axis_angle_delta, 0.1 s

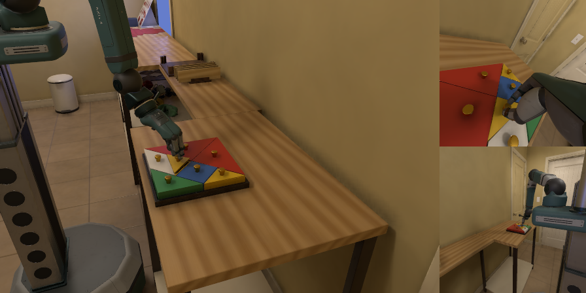R 411 -408 68, 20 6 -98, 39 -92 2, 4, tips 15 33 124, 16 59 125, 6 45 62. Base. Camera 255 -1203 532, 30 82 -48, 94 -34 -1

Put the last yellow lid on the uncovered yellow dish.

position: 0.2 -0.2 -0.2; rotation: 0.81 0.59 0.00 3.6; gripper: 0.0; thumb: 0.2 1.0 -0.3; index: 0.1 -0.9 -0.3; middle: 0.0 0.0 0.0
base: 0.0 0.0 0.0
